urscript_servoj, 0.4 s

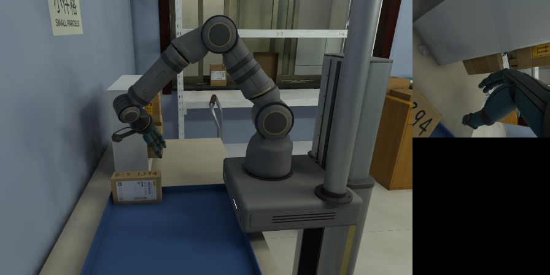R joints 7 27 1 107 -41 76 101, 376 -147 149, -45 0 -89, -6 -100 3, 57, tips 13 4 105, 18 75 105, 3 74 105. Torso joints 575. Base. Camera 330 767 527, -11 -93 -34, -99 11 1
servoj([0.1188, 0.4794, 0.0160, 1.8624, -0.7219, 1.3212, 1.7545])
rq_move(73)
set_thumb([0.013, 0.004, 0.105])
set_index([0.018, 0.075, 0.105])
set_middle([0.003, 0.074, 0.105])
set_torso([0.575])
set_base([0.000, 0.000, 0.0000])

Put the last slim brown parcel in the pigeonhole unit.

servoj([0.0288, 0.9350, 0.0532, 1.1575, -0.6720, 1.7343, 1.4983])
rq_move(72)
set_middle([0.003, 0.075, 0.105])
